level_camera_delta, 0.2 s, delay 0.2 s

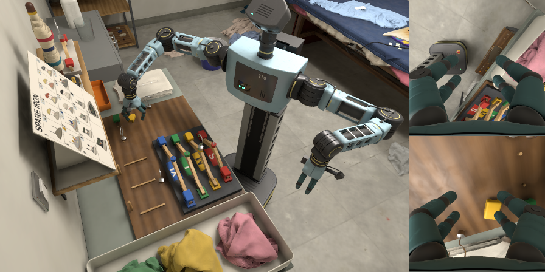R -345 1005 1030, 0 100 -1, -100 0 -4, 59, tips 19 -37 131, 19 38 131, -19 37 131, -19 -37 131. L 395 861 543, 0 100 0, -59 0 -81, 54, tips 18 35 131, 19 -35 131, -19 -34 131, -19 35 131. Base. Camera 1091, 1 75 66, 100 -2 0

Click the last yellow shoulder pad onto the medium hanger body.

R462523540501512500501t500500500i500500500m500500500r500500500 L500500500500500500501i500499500m500500500r500500499 B500500500
